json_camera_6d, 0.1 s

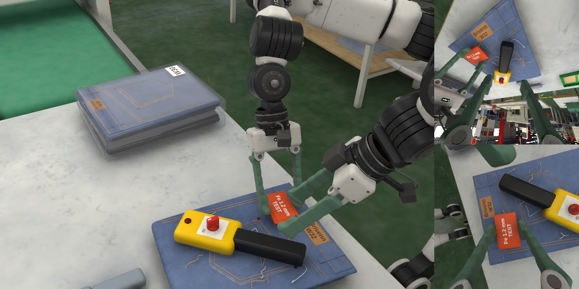R 130 119 938, 13 96 23, -96 18 -22, 54. L 131 112 775, -55 54 63, -31 57 -76, 68. Camera 726, 0 -80 -60
{"right": {"position": [0.130, 0.119, 0.938], "rotation": [0.257, 0.194, -0.947, -0.958, 0.182, -0.223], "gripper": 0.054}, "left": {"position": [0.131, 0.112, 0.775], "rotation": [0.775, 0.616, 0.141, -0.314, 0.569, -0.760], "gripper": 0.068}}

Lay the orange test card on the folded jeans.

{"right": {"position": [0.130, 0.129, 0.945], "rotation": [0.257, 0.191, -0.947, -0.958, 0.179, -0.224], "gripper": 0.044}, "left": {"position": [0.131, 0.112, 0.776], "rotation": [0.775, 0.616, 0.141, -0.314, 0.569, -0.760], "gripper": 0.068}}
